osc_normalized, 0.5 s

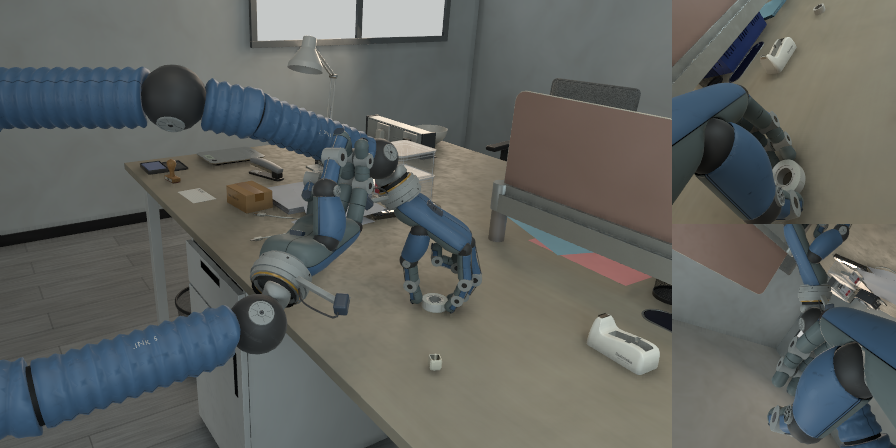R 775 351 385, 6 40 91, 17 90 -41, 30, tips 27 47 198, 41 102 199, 11 103 199, -19 64 107. L 931 574 26, 0 0 -100, -100 0 0, 46, tips 26 -34 198, 42 -106 200, 11 -108 200, -18 -65 98. Camera 968 -557 625, -21 91 -37, 97 23 2

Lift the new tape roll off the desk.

[0.000, 0.000, 0.000, 0.000, 0.000, 0.000, 0.62, 0.000, 0.000, 0.000, 0.000, 0.000, 0.000, 0.000, 0.000, 0.000, 0.000, 0.000, 0.000, -0.001, -0.002, 0.121, 0.000, 0.000, 0.000, 0.59, 0.000, 0.000, 0.000, 0.004, 0.011, -0.003, 0.000, 0.000, 0.000, 0.000, -0.012, -0.033]
